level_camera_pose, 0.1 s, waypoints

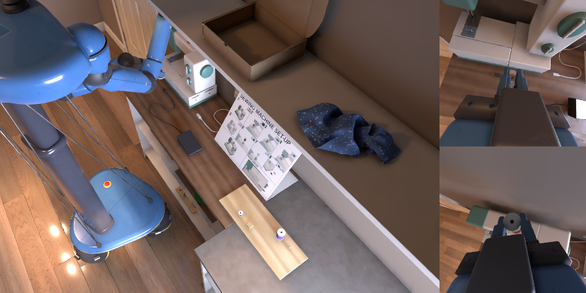R -148 1006 1482, 36 70 62, 87 0 -50, 32. L -304 1201 1349, 57 71 42, 59 0 -81, 14. Base. Camera 2168, 0 81 59, 100 0 0
R463752621536570562587500450032 L424800587557571542559500419014 B500500500

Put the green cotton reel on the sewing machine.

R463755621535571561587500450000 L424800587557571542560500420000
